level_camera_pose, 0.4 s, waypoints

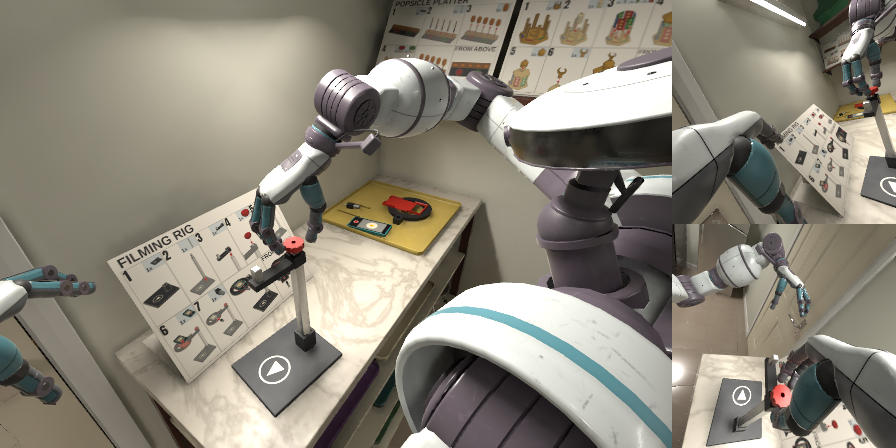R -86 336 498, 0 100 2, -94 1 -33, 41, tips 21 27 153, 34 89 155, 9 88 154. L -387 363 305, 13 87 47, 10 46 -88, 119, tips 21 14 152, 30 -130 154, 6 -130 154. Base. Camera 1524, -1 53 85, 100 3 0
R479584375500600502406501467041t500500500i500500500m500500500 L403591326513587547510546412119t500500500i500500500m500500500 B500500500

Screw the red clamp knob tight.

R478584375500600500449500414041
